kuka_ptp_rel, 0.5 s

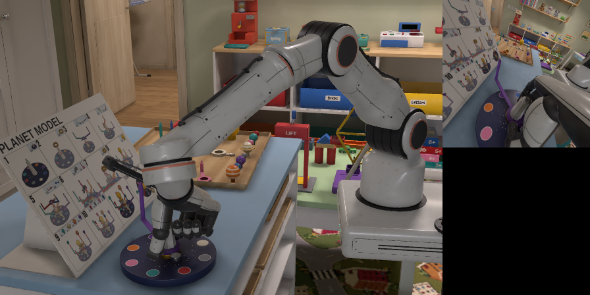R joints -50 44 70 -66 117 125, 542 357 33, 25 -6 -97, -24 -97 0, 31, tips 23 31 158, 23 103 159, 9 62 106, -14 58 93, -31 56 82. Torso joints 358. Base. Camera 268 1311 590, 16 -93 -33, -99 -16 -2

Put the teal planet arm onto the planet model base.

PTP_REL {A1 0.74, A2 -5.54, A3 -2.34, A4 -6.89, A5 9.45, A6 -10.76}
GRIP(30.9)
SET_middle({middle_x 0.1, middle_y -0.6, middle_z -1.2})
SET_ring({ring_x 0.0, ring_y -0.5, ring_z 0.9})
SET_little({little_x -0.3, little_y -1.1, little_z 1.3})
